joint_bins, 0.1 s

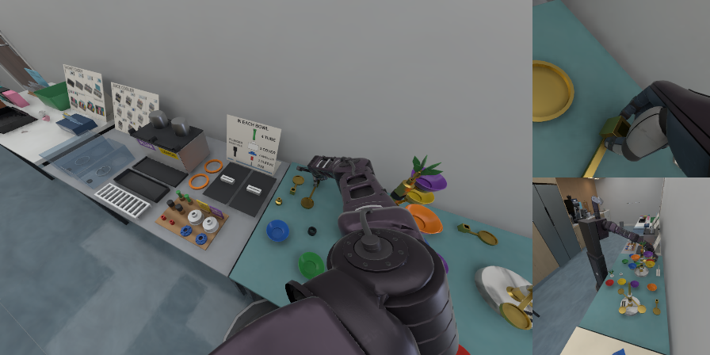R joints 49 55 -92 38 63 -39 72, 421 -577 18, -17 5 -98, 41 -91 -12, 9, tips 13 24 104, 13 54 105, 5 37 58, -8 34 52, -18 33 47. Torso joints 732. Base. Head -36 49. Camera 114 -49 709, 53 -38 -76, -58 -81 0

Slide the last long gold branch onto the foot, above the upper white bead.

128 128 128 129 128 128 128 0 128 128 128 128 128 128 128 128 128 128 128 127 128 128 128 128 128 128 128 128 128
